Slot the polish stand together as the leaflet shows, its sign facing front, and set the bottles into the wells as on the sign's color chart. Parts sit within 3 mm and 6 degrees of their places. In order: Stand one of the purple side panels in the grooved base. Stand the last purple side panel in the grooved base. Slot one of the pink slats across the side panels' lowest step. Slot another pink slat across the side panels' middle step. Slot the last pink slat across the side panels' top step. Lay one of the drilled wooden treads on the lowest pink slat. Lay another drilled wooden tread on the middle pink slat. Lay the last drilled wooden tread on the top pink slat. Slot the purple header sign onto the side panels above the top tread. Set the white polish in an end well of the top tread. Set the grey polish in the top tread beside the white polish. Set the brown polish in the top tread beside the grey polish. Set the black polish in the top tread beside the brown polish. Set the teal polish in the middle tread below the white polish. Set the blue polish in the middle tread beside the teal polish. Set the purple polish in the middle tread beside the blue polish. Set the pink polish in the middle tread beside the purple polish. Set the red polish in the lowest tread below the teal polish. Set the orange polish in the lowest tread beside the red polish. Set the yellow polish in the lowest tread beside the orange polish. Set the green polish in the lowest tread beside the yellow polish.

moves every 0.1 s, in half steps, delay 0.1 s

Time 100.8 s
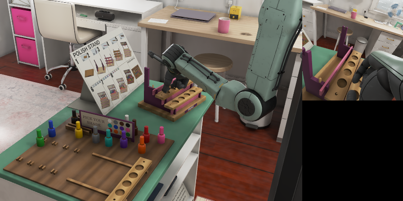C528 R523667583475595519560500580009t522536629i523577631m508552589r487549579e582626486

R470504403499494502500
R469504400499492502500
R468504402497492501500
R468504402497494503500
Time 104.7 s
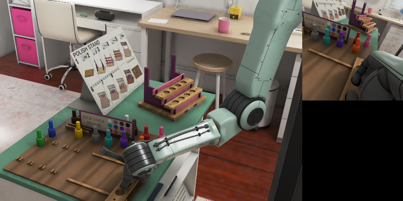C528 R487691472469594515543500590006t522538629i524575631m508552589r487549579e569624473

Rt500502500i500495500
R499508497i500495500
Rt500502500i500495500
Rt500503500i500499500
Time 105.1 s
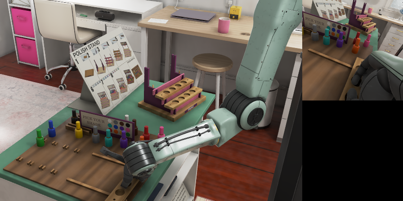C528 R486692471469594515543500590001t522541629i524570631m508552589r487549579e569624473

Rt500504500
Rt500500499i500498499
Rt500502498i501495498m500500498r500500498
Rt501505496i502492496m500499496r500500496
R500504500t501506497
R500496500m500500496r500500497
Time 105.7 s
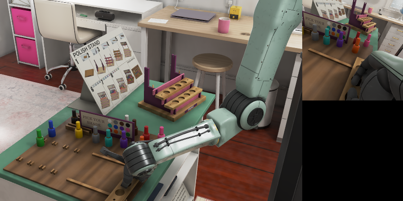C528 R487692471469594515543500590000t523542628i525570631m508552588r487549577e569624473

R499484502m500500496r500500497
R502468507t500504498i500495497m500500496r500500497
R504456512501500503500t500502499i500497498m500500496r500500497
R508452526503500503500t500503499i500496498m500500496r500501497
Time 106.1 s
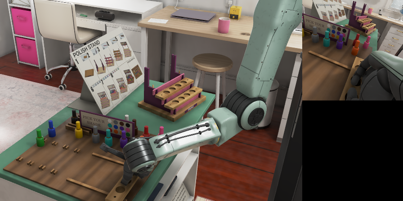C528 R487688472469594514543500590000t523542628i525569631m508552582r487549573e570625473

R513452543504498506500r500501497
R519452562506498506500t501505498i501495498m500501497r500501497
R522452577506500506500t501506497i501494497r500501498
R525458587506500506500m500501498
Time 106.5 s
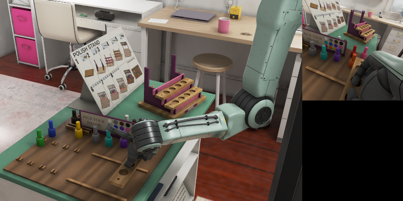C528 R489676481466592516542499591000t522541629i524569631m508552578r487550570e578626478

R527466594504502506500t501507496i501493496m500501499r499502499
R526474596504504506500m500501499
R525480598503504503500t501508496
R525484600502506501500
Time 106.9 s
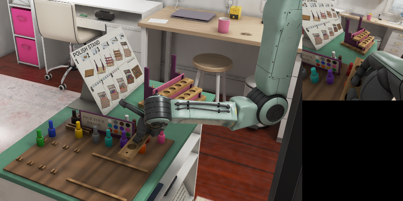C528 R495667502462591519543499590001t522541629i524569631m508554576r486552568e590626483

R522488601503508499500
R522492601503508499500
R524494602501508498500
R523496603499510497500
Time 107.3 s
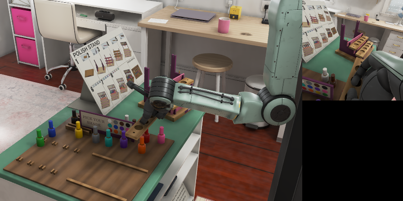C528 R501664527464591520547500588001t522541629i524569631m508554576r486552568e596626481

R523498603501510498500
R523496603501508498500
R521496603501508498500
R521494603501508498500
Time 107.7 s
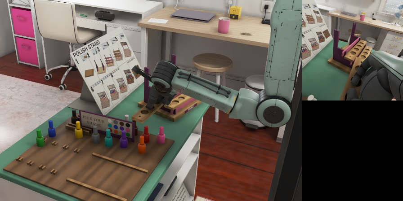C528 R506663547466592520552501586001t522541629i524569631m508554576r486552568e593626479

R522494601501508498500
R521494603501508498500
R523494605501508498500
R523494603501508498500
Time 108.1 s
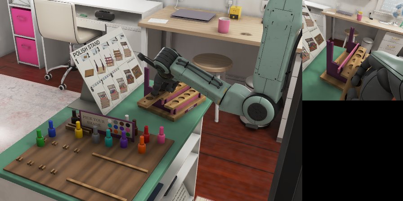C528 R511661570469593520556501583001t522541629i524569631m508554576r486552568e585626483

R521494603501508498500
R521494603501508498500
R522494601501508498500
R521498592499506497500
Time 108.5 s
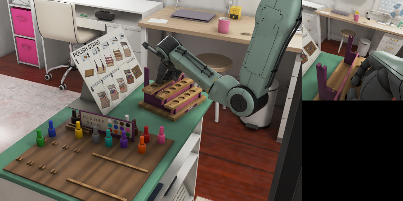C528 R517659596471593521561501579001t522541629i524569631m508554576r486552568e574624496

R517500580499506497500
R513502566
R509506552500504500500
R507510534
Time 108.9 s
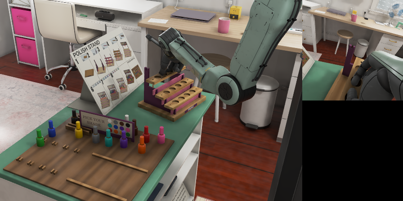C528 R521659612473594520564502577001t522541629i524569631m508554576r486552568e569622506

R504512520
R501510509
R499504502
hold
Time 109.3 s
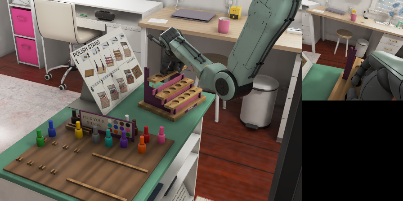C528 R522661616473594521565502576001t522541629i524569631m508554576r486552568e569621508

hold
hold
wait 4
R498512499503500499500
R496522501503500497500
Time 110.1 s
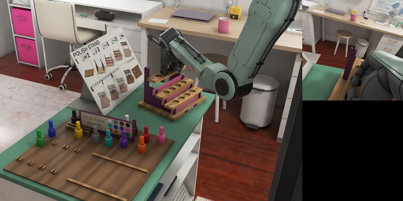C528 R522661616473594521565501576001t522541629i524569631m508554576r486552568e569621508

R498520499
R499514502
R502514501
R502512501
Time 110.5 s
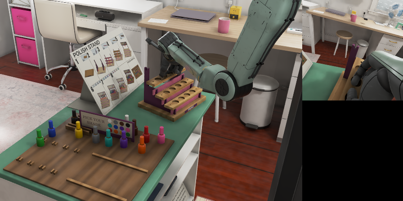C528 R521665617474594522564500576001t522541629i524569631m508554576r486552568e568621507

R501514498
R498514499
R500516500
R502514501
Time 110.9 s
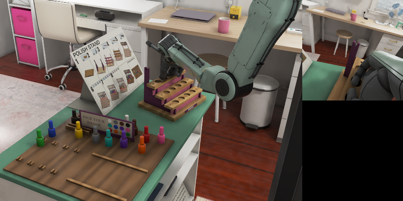C528 R521667616474594522565500576001t522541629i524569631m508554576r486552568e568621507

R502510501
hold
hold
Rt501504498i501496498
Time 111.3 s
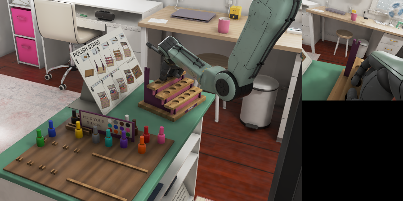C528 R521669617474594522565500576001t522541628i524569631m508554576r486552568e569621507

Rt500500501i500499500
Rt500499500i500501500
Rt500499500
Rt500498500i500502500
Rt500498500i500503500
Rt500496500i499506500
Ri499506501
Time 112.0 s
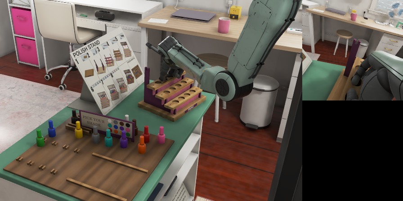C528 R521669617474594522565500576004t522539629i525570630m508554576r486552568e569621507

Rt500496500i499506501
hold
R500498500t500497501i499504501
R500486500
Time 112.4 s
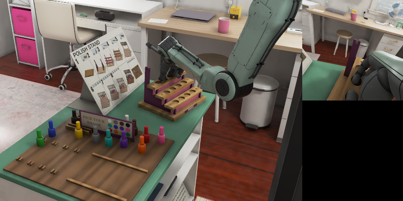C528 R521669617474594522565500576009t523536628i524575630m508554576r486552568e569621507

R500468500t500500501i500501500m500498514r501496512
R501454498t500503499i501496499m500498513r501496511
R500450500t500501500i500498500m500500511r501498510
R498456499t500502499i500498499r500500503
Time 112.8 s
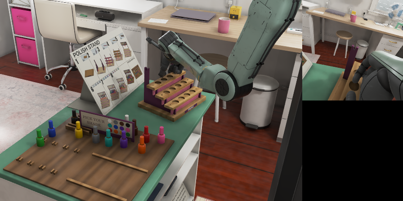C528 R522662616474594522565500576010t522535629i524577631m508552587r487548577e568621507

R498472499t500504499i500497499m500500498r500501499
R500490500t500501500i500501500m499500500r499500500
Ri500501501m500500501r500500501
hold
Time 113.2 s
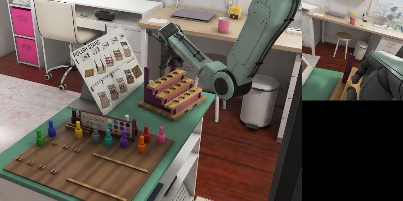C528 R521655616474594522565500576005t523538628i524574630m508552588r487549579e568621508

hold
Rt500499502i500502502m500500501
Rt500491510i498512512m499498511
Rt500475519i500530519m498516539
Rt499460517i505541515m499552555
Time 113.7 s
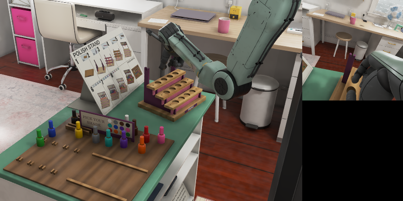C528 R521655616474594522565500576011t522535632i523579635m508552593r487548580e568621508

Rt500461509i505532506m501568545
Rt499475500i507518499m502557519
Rt498489498i504507498m501524502
Ri503503499m500510499
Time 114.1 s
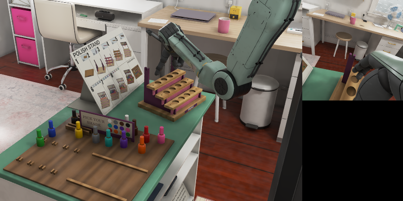C528 R521655616474594522565500576113t522489648i529623650m508620650r487548580e568621508

Rm500504500
Rt499499500
hold
R498500499t499508501i500494501m500496500
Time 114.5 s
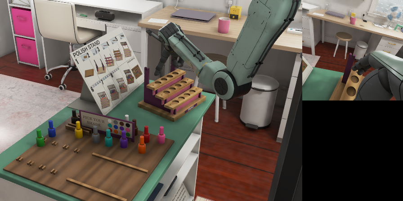C528 R521655616474594522565500576115t520487647i531625649m508625650r487548580e568621508

R496494494t500512501i500491501m500493500
R493490485t500511501i500489501m500490500
R486492472499498497500t500509500i500490500m500489500
R478496460498496495500t500509500i500490500m500489500
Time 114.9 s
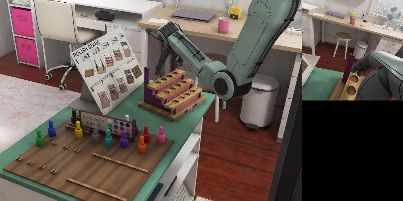C528 R521654615474594522565500576100t519498649i531616650m508619650r487548580e568621508

R472502448496496494500t500511500i500490500m500489500
R463506436494494494500t500511500i500489500m500489500
R454508425494492494500t500511500i500489500m500489500
R448510418492492493500t500510500i500489500m500489500
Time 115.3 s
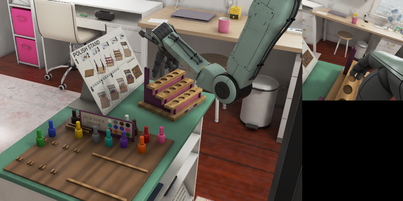C528 R514653603478596519562499578075t519510649i531603650m508604650r487548580e567622503

R446510418493492491500t500510500i500490500m500489500
R442510418493490491500t500509500i500490500m500489500
R438510421492490493500t500509500i500489500m500489500
R436510423492490493500t500509500i500489500m500489500
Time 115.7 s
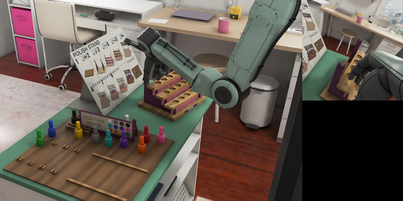C528 R503655585483598513557499582049t519522649i531589650m508590650r487548580e565622498

R431512423493490491500t500510500i500489500m500489500
R430512427493488491500t500510500i500494500m500495500
R429512429493488491500t500504500i500495500m500495500
R429512429493490491500t500504500
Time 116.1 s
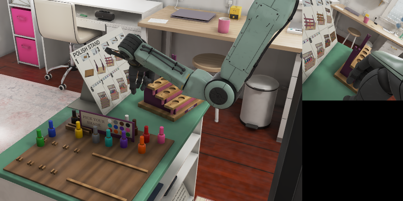C528 R488657567489599508550499587024t519533649i531576650m508578650r487548580e558621496

R427510430494490492500t500501499i500497499m500499499r500500499
R430512433494488492500t501506499i500497499m500497499r500500498
R437512438494490494500t500502500i500501500m501499500r500500499
R446512447496492494500t500502500i500499500m500499500
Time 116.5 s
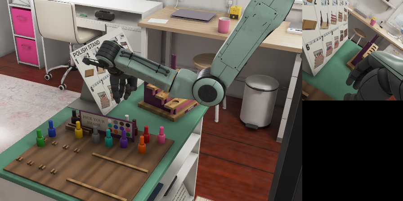C528 R472659552496600503543499590017t520537648i531573650m508575649r487548579e547617494

R458512458495494496500t499499500i500502500r500500501
R468514470497494497500i500501500
R481518481
R489516488498498499500
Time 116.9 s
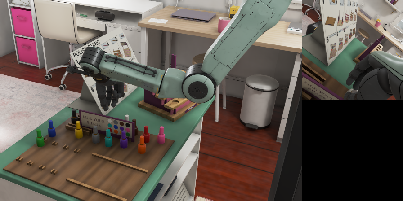C528 R463662542500600501538499592016t519538648i531574650m508574649r487548579e539614492

R495510496
hold
hold
R502516501
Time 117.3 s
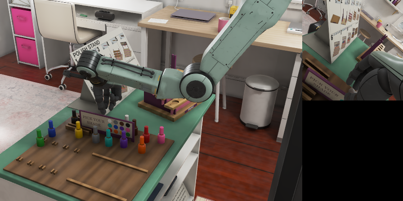C528 R461664540500600500537500593017t519538648i531574650m508574649r487548580e538613492

R502532501
R502540501
R499540502
R500534500
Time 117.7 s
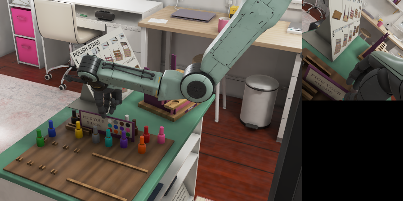C528 R462669540500600500537500593017t519538648i531574650m508574649r487548580e538613492

R500524500
R500512500
hold
hold
